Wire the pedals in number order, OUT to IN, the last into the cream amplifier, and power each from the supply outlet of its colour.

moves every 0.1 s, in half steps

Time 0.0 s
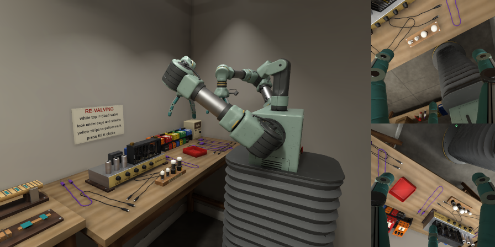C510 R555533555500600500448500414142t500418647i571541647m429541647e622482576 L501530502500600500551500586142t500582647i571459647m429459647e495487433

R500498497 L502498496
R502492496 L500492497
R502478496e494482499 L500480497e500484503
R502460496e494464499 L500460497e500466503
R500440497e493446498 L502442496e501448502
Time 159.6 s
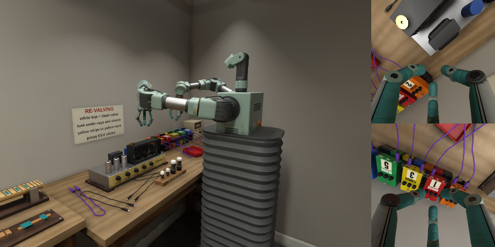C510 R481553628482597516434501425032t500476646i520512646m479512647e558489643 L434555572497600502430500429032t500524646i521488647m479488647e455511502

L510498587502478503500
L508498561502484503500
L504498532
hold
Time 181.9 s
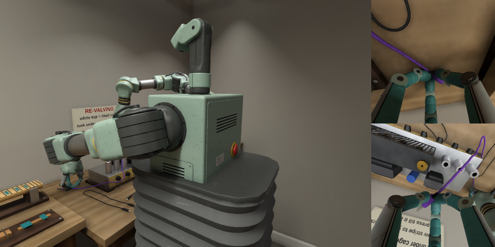C510 R417553506483597517428500430006t500486645i507507643m497508643e493490520 L362615469476597503484499401006t500513644i507492643m497491642e404545403

Lm529524466
hold
hold
R504486502 L503498498
R508474504500498500500 L503492498
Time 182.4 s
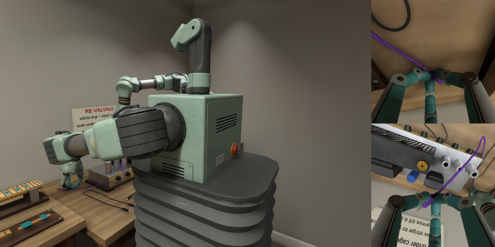C510 R417552506483597517428500430006t500486645i507507643m497508643e494489520 L362615470476597503484499401006t500513644i507492643m497491642e404545403

R516450511500496500500 L505482496
R524430515500492500500 L505472496
R535408524500490500500 L504466495t500471480i471521472m525522472
R547396532500488500500 L504462495t500476486i476518480m520519481
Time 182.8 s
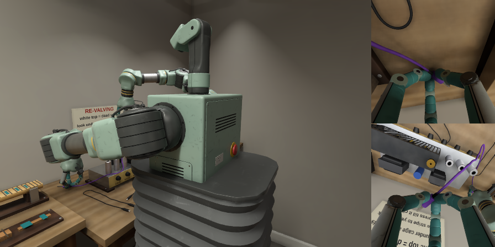C510 R421541510482597516431500427006t500486645i507507643m497508643e498484520 L363612470476597504484500401006t500513644i507492643m497491642e403544402

R558398544499488498500 L504450495m520519480
R568410554499488498500 L506434495t500475485
R579432566499486498500 L510410493500502500500
R590452573499486498500 L514390489
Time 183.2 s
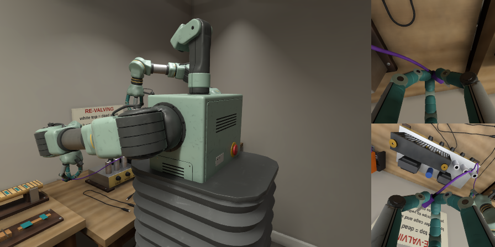C510 R432528519482597514437500422006t500486645i507507643m497508643e510478522 L363601469476597504483500401006t500513645i507492643m497491642e400538400

R597472580500486500500 L518372484500504500500
R602486583500488500500 L522364483500506500500
R606494585502488499500 L527360482500508500500
R608496587500488497500e594518519 L531362484500510500500
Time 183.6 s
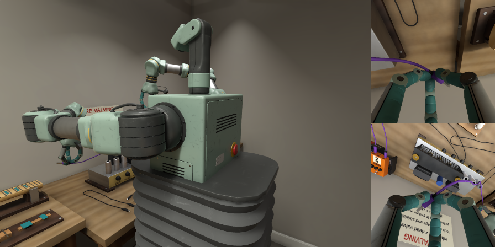C510 R448525533481597513443500418006t500486645i507507643m497508643e527480527 L367579467476597505480500402006t500513645i507492643m497491642e396525395

R608498587500488497500 L539364488500512500500i476518479
R605498586499488498500 L549370496500514500500
R605498586499488498500 L561374504500516500500
R605496586499488498500 L572380509499518498500
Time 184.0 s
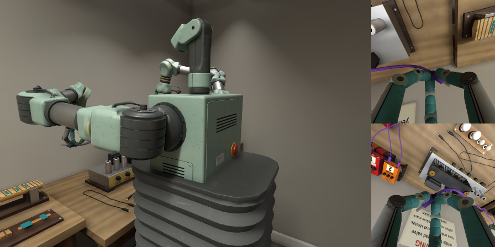C510 R465526548481598511449499414006t500486645i507507643m497508643e543484530 L375558467476597507472500404006t500513645i507492643m497491642e396511393

R606496585502488499500 L581386514499520498500
R604498585502488499500 L588394517500522500500t500473483i474519477m522520478
R595498576502488499500t500527483i475482477m524480476 L597406520500524500500t500470480i471521472m525522473
R582496566500490497500t500529480i472480472m528478470 L604420522500524500500t500468476i468523466m528524467
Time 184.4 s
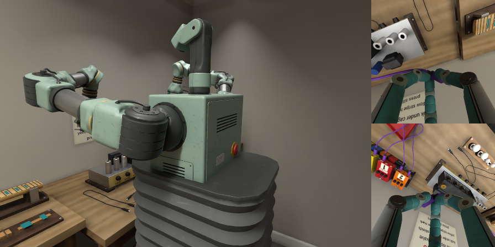C510 R481526562480598509454499411006t500487645i506508643m496508643e555488530 L390542471477597510461500408007t500512645i507490643m496490643e399499395

R564496549500492497500t500532477i469477467m531476465 L614438525500524500500t500467475i467525464m530525464
R545496534t500533475i468477465m532475462 L620454527500522500500
R526496518 L629464528500522500500
L633468530500524500500
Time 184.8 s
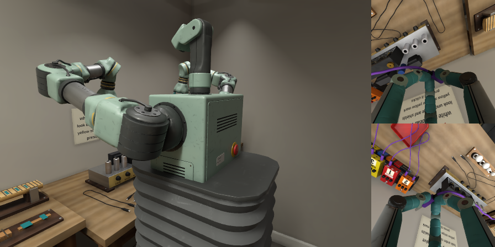C510 R489526568481598509457499410005t500487645i506508643m496508643e559490530 L409534477478597512449500414006t500512645i507491643m497490643e405492401

Rt500529480i472480472m528478470 L636470531500524500500t500471480i471522472m526523472
Rt500524485i477483480m523481478 L637472532500524500500t500476485i476519479m521520479
L637470532502522499500
L634472532502522499500
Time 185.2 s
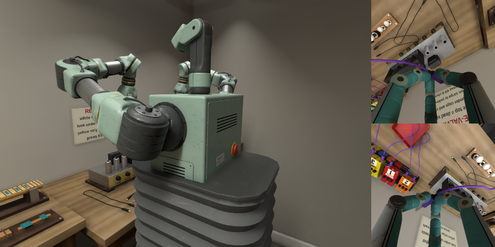C510 R489526568481598509457500410005t500487645i506508643m496508643e559490530 L431529483480597515439500421006t500512645i507491643m496491643e413488410

L623474528502520499500
L607476522500518500500
L582482516500514500500
L557486510
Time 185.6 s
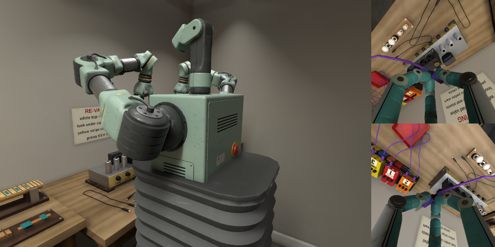C510 R489526568481598509457500410005t500487645i506508643m496508643e559490530 L448526487481597517431499427006t500512645i507491643m496491643e422485418

L532492503
L514494499
L505496496500502497500
hold
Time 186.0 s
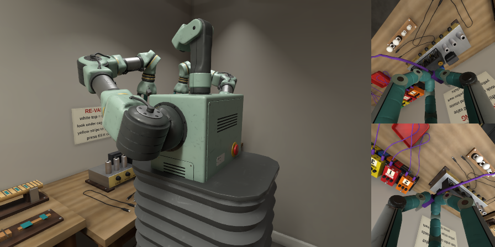C510 R489526568481598509457500410005t500487645i506508643m496508643e559490530 L451525488482597517430500428006t500512645i507491643m496491643e425484419

hold
L500498497500500500500
hold
hold
B500499500
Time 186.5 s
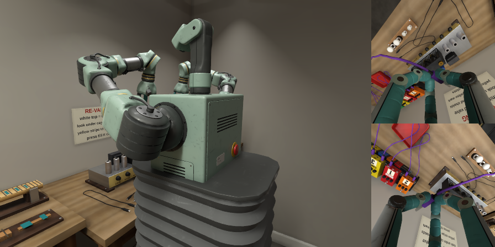C510 R489526568481598509457500410005t500487645i506508643m496508643e559490530 L451526488483597517430500428006t500512645i507491643m496491643e424484420

B501495500
B501490500
B501484500
B502479500
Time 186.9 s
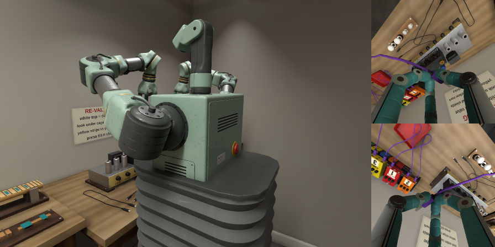C510 R490525571481598509457500410005t500487645i506508643m496508643e560490533 L452526491483597517430500428006t500512645i507491643m496491643e427484423

B503474500
R503498500 B503469500
B503464501
L501496494 B503460501
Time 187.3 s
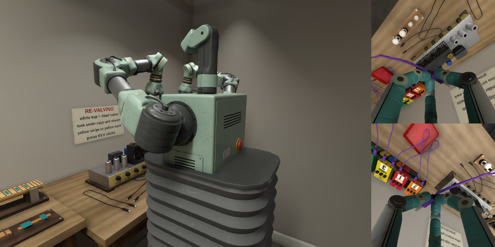C510 R496526583481598509457500410005t500487645i506508643m496508643e566490545 L458526503483597517430500428006t500512645i507491643m496491643e433484435

B504457500
B504453500
B505449500
B505446501
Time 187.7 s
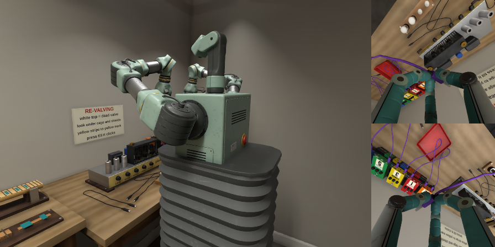C510 R505525600481598509457500410005t500487645i506508643m496508643e575490562 L468525520483597517430500428006t500512645i507491643m496491643e442484452

B505444500
B505443500
B506441500
B506440501
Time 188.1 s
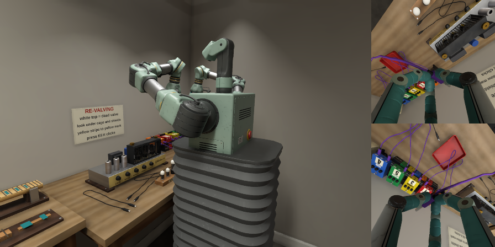C510 R517526622481598509457500410005t500487645i506508643m496508643e587490584 L479525542482597517430500428006t500512645i507491643m496491643e453484473

B506439501
B506440501
B505440500
B505441500
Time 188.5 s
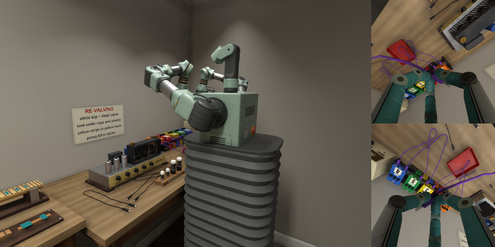C510 R528526645481598509457500410005t500487645i506508643m496508643e598490607 L491526565483597517430500428006t500512645i507491643m496491643e465484496

B505442500
B505444501
B505447501
B505450500
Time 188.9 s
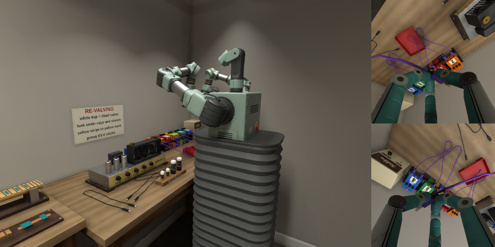C510 R540526667481598509457500410005t500487645i506508643m496508643e609490628 L502525586482597517431500428006t500512645i507491643m496491643e476484517

B504453500
B504456500
B504461501
B503465500
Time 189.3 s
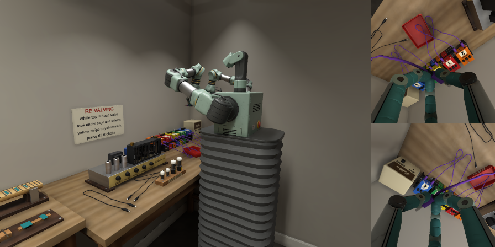C510 R548526683481598509458500409005t500487645i506508643m496508643e618490645 L511525603482597517431500428006t500512645i507491643m496491643e484484534

B503469500
B502474500
B502480501
B501485500
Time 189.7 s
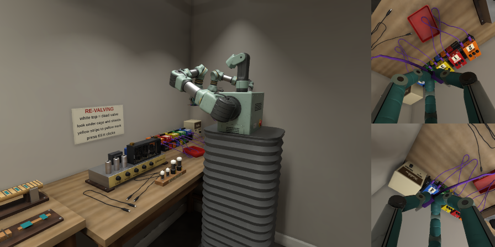C510 R553526694481598508458499409005t500487645i506508643m496508643e623490655 L516526613482597517431500428006t500512645i507491643m496491643e490484544

B501490500
hold
hold
hold
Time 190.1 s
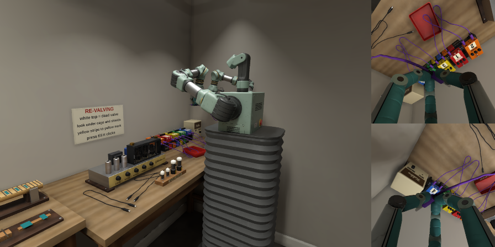C510 R554526695481598509458500409005t500487645i506508643m496508643e624490657 L517525615482597517431500428006t500512645i507491643m496491643e491484546

hold
hold
hold
R502510499 L502508499
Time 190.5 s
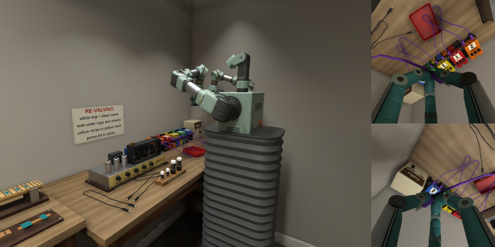C510 R554526695481598509458500409005t500487645i506508643m496508643e624490657 L517525614482597517431500428006t500512645i507491643m496491643e491484546

R499522498 L502522496
R494546499500498500500 L501544494
R492570503 L502566496
R492598509500496500500 L502590499
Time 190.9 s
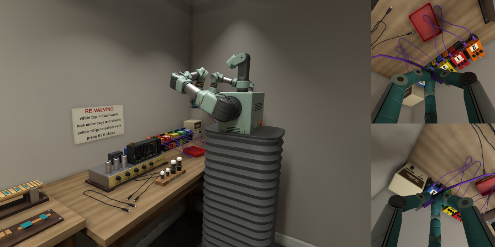C510 R554532696481598508458500409005t500487645i506508643m496508643e625493659 L517531614482597517431500428006t500512645i507491643m496491643e490488547

R492618513500496500500 L503610500
R492630513500496500500 L506622501
R491634512500496500500 L506628501
R490634513501496502500t500528481i473481474m527479472 L506630501
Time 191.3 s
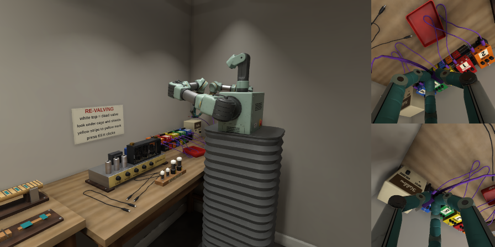C510 R552553699481598508460500408005t500487645i506508643m496508643e625503661 L518551615482597517431500428006t500512645i507491643m496491643e486501549

R490634513501496502500t500531478i470479469m530477467e484542512 L504630499
R490636513500496500500t500533475i468477464m532476462 L504630499
R490634513500494500500 L504626499
R488628514t500533475 L504614499
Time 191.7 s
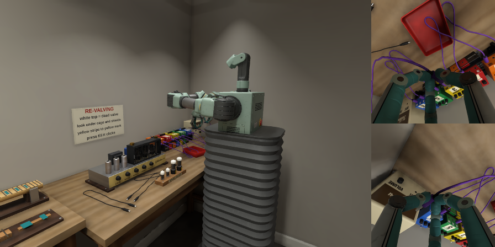C510 R550576701481598507463499407005t500487645i506507643m496508643e623510663 L518572616482597517431500428006t500512645i507491643m496491643e485517551

R484618515i468478465 L504596499
R479602516501498502500 L503572498
R475586516 L503550498
R475566516 L502526496
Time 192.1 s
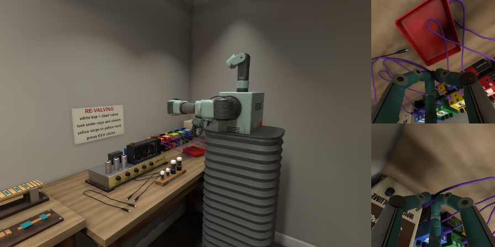C510 R547594705481598507464499407005t500487645i506507643m496508643e616516665 L519586616482597517431500428006t500512645i507491643m496491643e485527551

R474548515t500531477i469479468m530476465 L502512496
R480532510t500527483i474481476m526479474
R485520506t500524485i477483479m523481477
hold
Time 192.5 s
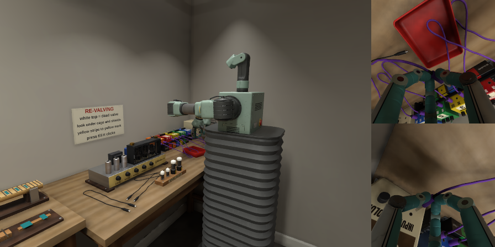C510 R543602707481598507464499407005t500487645i506507643m496508643e610519665 L519588616482597517431500428006t500512645i507491643m496491643e485528551

hold
hold
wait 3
R499496496 L498496497
hold
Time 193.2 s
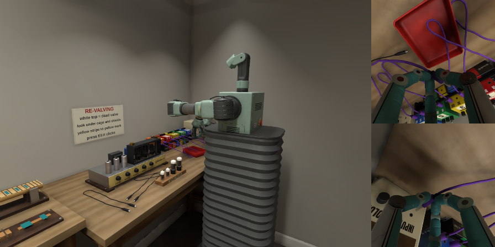C510 R542602707480598507464499407005t500487645i506507643m496508643e609519665 L519588616482597517431500428006t500512645i507491643m496491643e485528551

hold
R501494494
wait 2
R502496496
R499496498
R496496501
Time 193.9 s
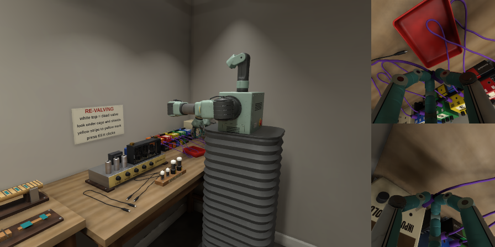C510 R542602707480598507464499407005t500487645i506507643m496508643e609519665 L518588616482597517431500428006t500512645i507491643m496491643e485528551

R488496504
R482496509501502502500
R477496510
R477496510
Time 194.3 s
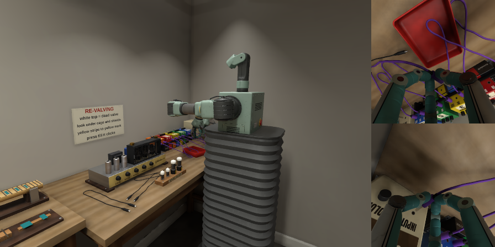C510 R540602709480598507464499407005t500487645i506507643m496508643e606520665 L518588616482597517431500428006t500512645i507491643m496491643e485528551

R482496509
R486496508
R488496504
R491496504
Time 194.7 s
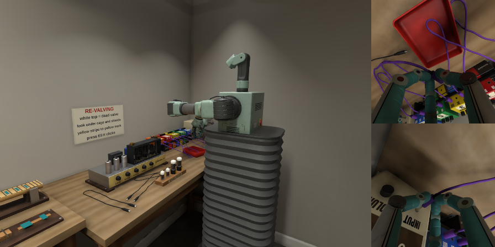C510 R537602711480598507463499407005t500487645i506507643m496508643e602521665 L518588616482597517431500428006t500512645i507491643m496491643e485528551

hold
R497494500
hold
hold
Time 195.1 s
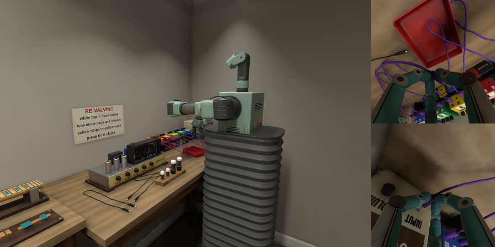C510 R536602711480598507464500407005t500487645i506507643m496508643e601521665 L518588616482597517431500428006t500512645i507491643m496491643e485528551

hold
hold
R494496499
R490496503
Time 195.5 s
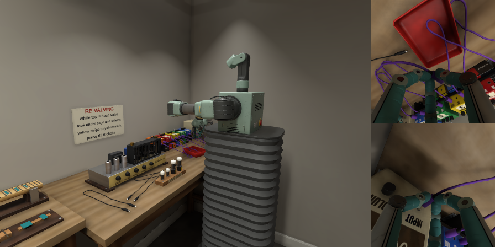C510 R535602712480598507464500407005t500487645i506507643m496508643e600521665 L518588616482597517431500428006t500512645i507491643m496491643e485528551

R483496508
R480496510
R474494512t500528482i473481475m526479473
R474494512t500531478i469479469m529477467
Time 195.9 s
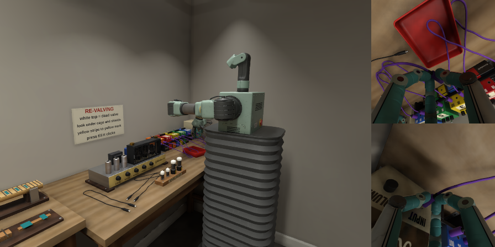C510 R533602713480598507463499407006t500487645i507508643m497509643e596522665 L519588616482597517431500428006t500512645i507491643m496491643e485528551

R482496509t500533475i467477464m531475462
hold
Ri466477464
hold
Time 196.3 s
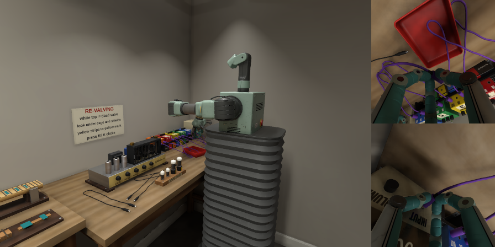C510 R533602714481598507463499407006t500488644i508508643m498509643e594523665 L519588616482597517431500428006t500512645i507491643m496491643e485528551

hold
R488494501
R489494498
R484494499
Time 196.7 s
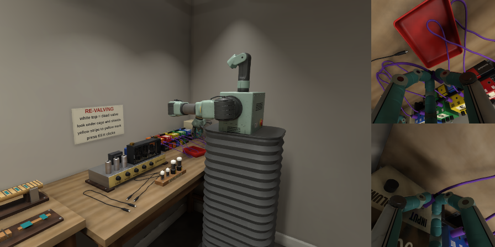C510 R533602714481598507463499407006t500488644i508508643m498509643e594522665 L519588616482597517431500428006t500512645i507491643m496491643e485528551

R480494500
R477494500
hold
R480492500
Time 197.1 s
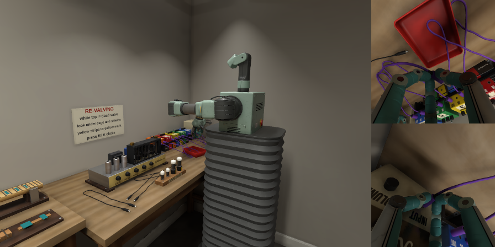C510 R532602714481598507463500407005t500488644i507508643m497509643e593522665 L519588616482597517431500428006t500512645i507491643m496491643e485528551

R484492502
R489492498
R489494498
hold
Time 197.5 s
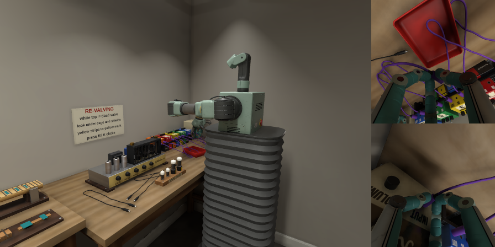C510 R531602714480598508463500407005t500488644i507508643m497509643e593522665 L519588616482597517431500428006t500512645i507491643m496491643e485528551

hold
R495496496
R500496497t500532476i467477465m531475463
R502496496t500524484i475482477m523480476
Rt500506496i494493495m503491494
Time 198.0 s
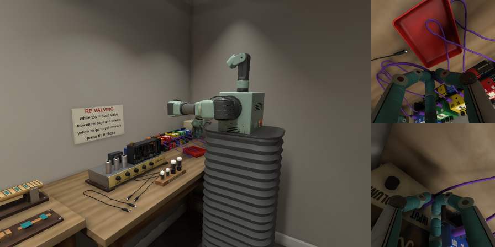C510 R531602714480598508463500407006t500488644i507508643m497509643e594522665 L518588616482597517431500428006t500512645i507491643m496491643e485528551

Rt500492502i510502503m487501503
R500496497t500490502i513503503m485505503
Rt500491502i514504504m483505504
Ri513502503m482505503
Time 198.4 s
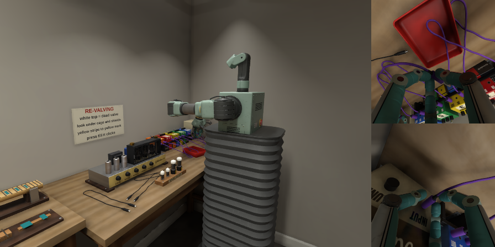C510 R532602714479598508464500407023t500477646i516512645m490513645e595522665 L519588616482597517431500428006t500512645i507491643m496491643e485528551

Rt500499500i510501503m483503503
R495494496500504500500t500501500i510500503m483502503
R494494495502510506500m484501503
R495492494506516511500i507498501m484500502
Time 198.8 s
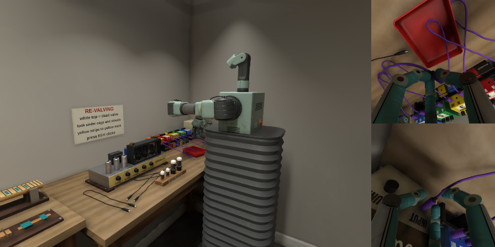C510 R533603714478597509462500408031t500478647i522513648m484515647e597523665 L519588616482597517431500428006t500512645i507491643m496491643e485528551

R497492492509522518500m485499502
R498492491511526522500i503498500m486498501e547494502
R498492491512528523500m487496501
R500492490511526522500t500504500i496498500m497494500
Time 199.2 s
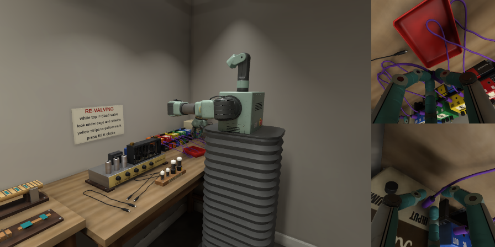C510 R532603713469593519450501413033t500478647i524511647m479514647e605522665 L518588616482597517431500428006t500512645i507491643m496491643e485528551

R500494493508518517500t500505500i493499499m502496500
R498494494504510509500t500505500i492499499m503497500
Rt500505500i493498499m504498500
R501496494t500499500i495498500m505498500
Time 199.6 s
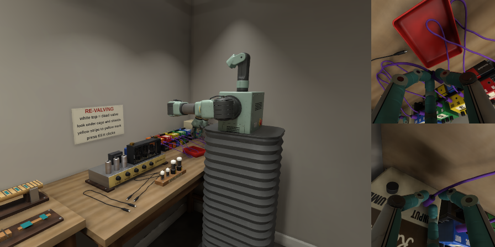C510 R532602713465591523445500416021t500483647i516509647m482510647e609521665 L518588616482597517431500428006t500512645i507491643m496491643e485528551

Rt500499500i495498500m505498500
Ri495498500m505497500
Ri495497500m505497500
Ri495497500m505497500
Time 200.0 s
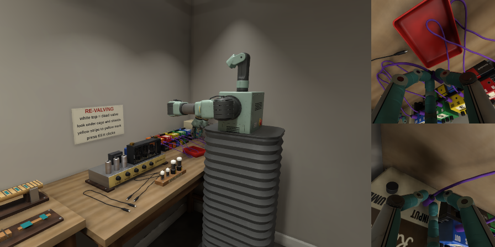C510 R532602713465591523445500416015t500481647i511506647m487508647e610521665 L518588616482597517431500428006t500512645i507491643m496491643e485528551

Ri495497500m500499500
Ri495497500m499500499
Rt500502499i498499499m503497498
Rt500516492i482489486m522487486
Rt500529483i469481470m535479471
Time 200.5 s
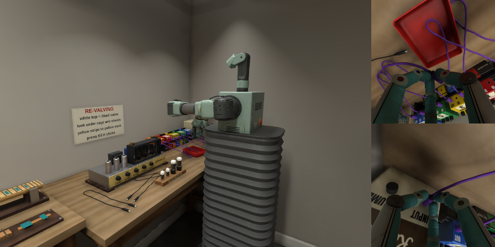C510 R532602713465591523445500416009t500482646i506505646m491507646e610521665 L518588616482597517431500428006t500512645i507491643m496491643e485528551

R499496498t500528483i470481471
R487494502m527481474
R473494508m527481475
R470492507t500529481i467480467m530479470
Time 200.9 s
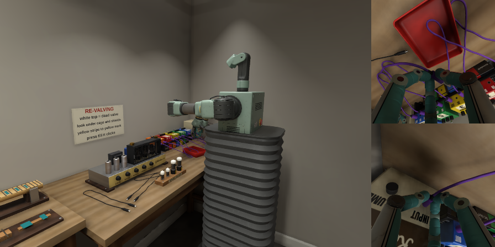C510 R532602713465591523445500417005t500484646i506504645m496507644e608522665 L519588616482597517431500428006t500512645i507491643m496491643e485528551

R472492509t500532477i464479461m532477465
Rt500535474i462478455m534476459
Rm534476460
R487494502
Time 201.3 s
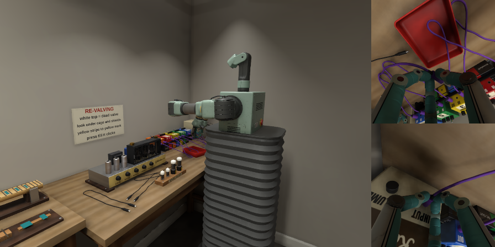C510 R531602714466591523444500417004t500485645i507504645m497507643e606522665 L519588616482597517431500428006t500512645i507491643m496491643e485528551

R494494499
R502492496
R506492495
R505492494
